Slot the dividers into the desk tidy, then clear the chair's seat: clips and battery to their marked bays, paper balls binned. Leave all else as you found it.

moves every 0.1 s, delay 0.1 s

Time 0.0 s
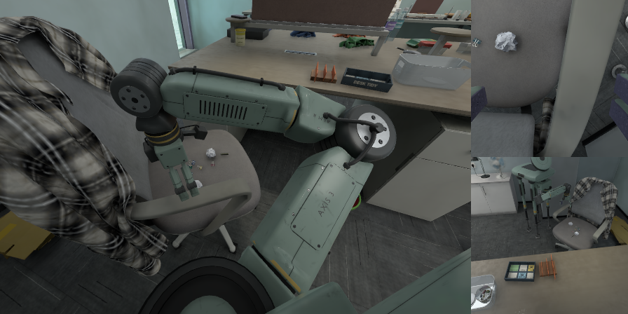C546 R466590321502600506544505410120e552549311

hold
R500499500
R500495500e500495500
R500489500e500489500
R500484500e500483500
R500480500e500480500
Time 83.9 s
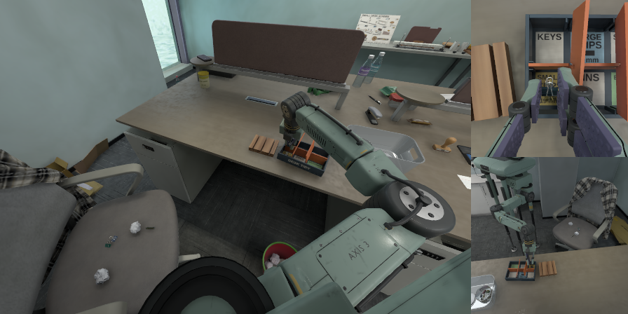C546 R561625393522591534584500446016e576574287

R500519500
R499519500
R499514500
R500509499
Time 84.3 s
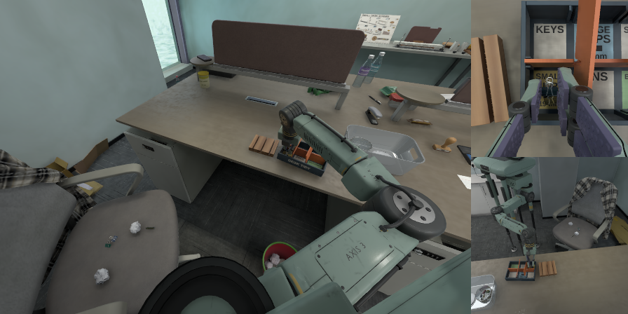C546 R561632393522591534584500446016e576578287

R500504499
R500502500
hold
hold
R500499500500500500510
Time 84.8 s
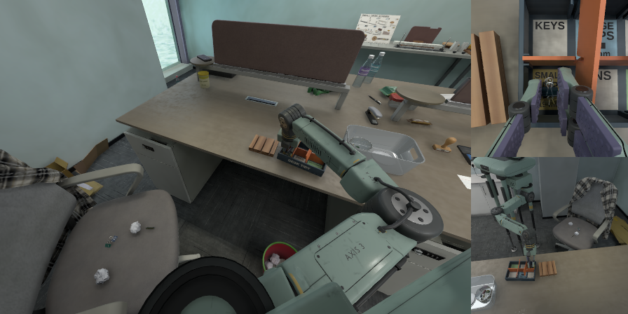C546 R561633393522591534584500446016e576578287

R500499500500500500505
hold
hold
hold
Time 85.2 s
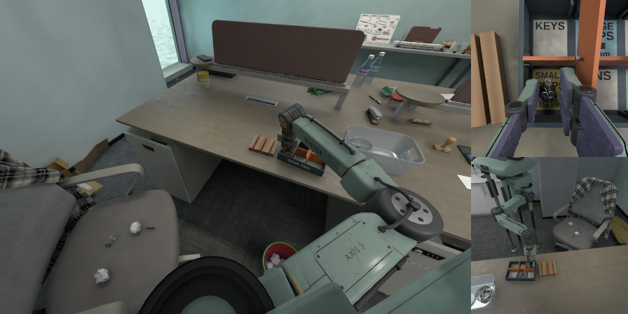C546 R561633393522591534584500446021e576578287

hold
R500496500
R500489500
R500478500
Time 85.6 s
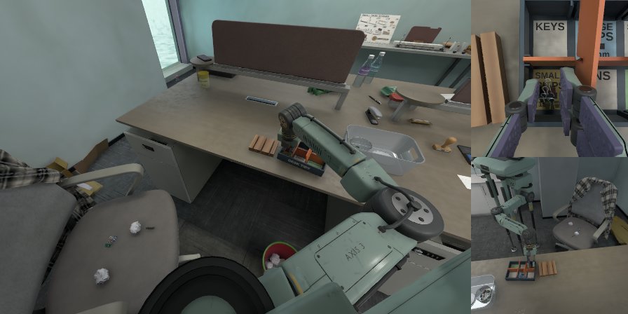C546 R561631393522591534584500446021e576577287

R501468500e499482501
R503459500e499476499
R508457498500500500512
R521466496
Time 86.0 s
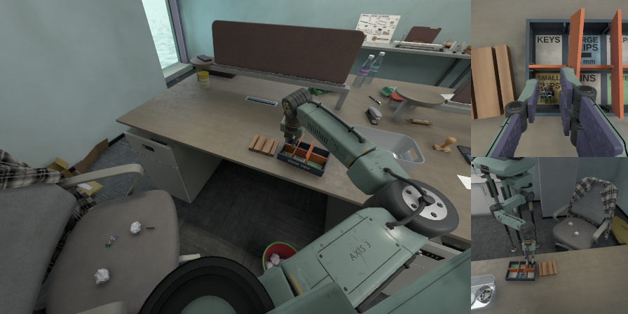C546 R563615393522591534584500446021e576569286

R535479494
R545490492501500500500
R547495492e507500483
R538499493
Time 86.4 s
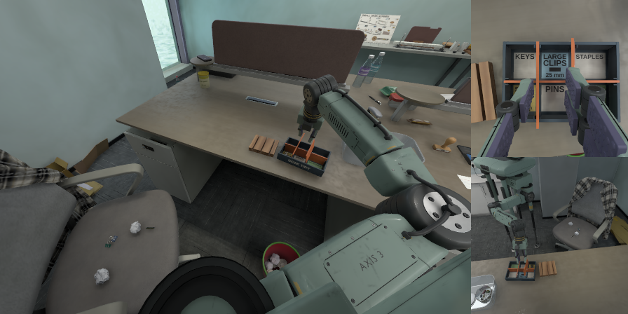C546 R580609390522591535584500446033e578568280

R524499495500500499500
R512500498
hold
hold
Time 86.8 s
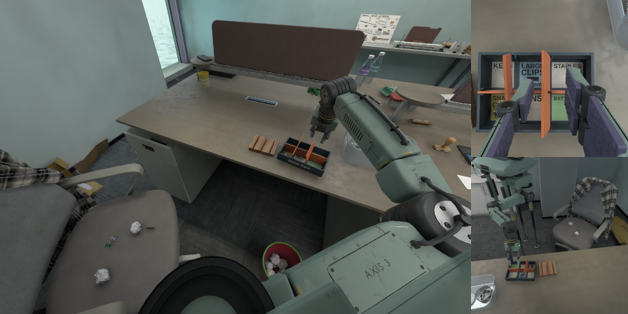C546 R586609389523591535584500446033e579568278

hold
R497504497
R495508493
R492515487499500501500
R489520484
